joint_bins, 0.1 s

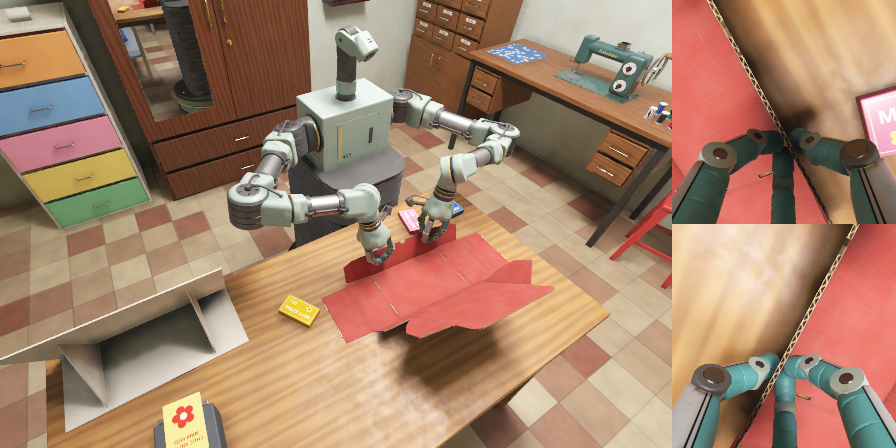R joints 102 46 -102 122 -112 81 -121, 443 -143 54, 12 23 -96, 99 -11 10, 3, tips 0 -12 147, 7 4 146, -7 5 147. L joints 88 28 -84 112 -122 97 -130, 457 27 56, 7 -25 -97, -99 7 -9, 4, tips 0 13 147, 8 -4 146, -7 -5 147. Torso joints 220. Base. Camera 941 -612 876, -59 37 -71, 53 85 1

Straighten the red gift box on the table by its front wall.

127 123 129 127 128 128 129 0 128 130 127 126 127 126 130 127 127 128 133 128 133 128 128 130 0 128 126 126 125 130 125 131 130 126 128 128 128 128
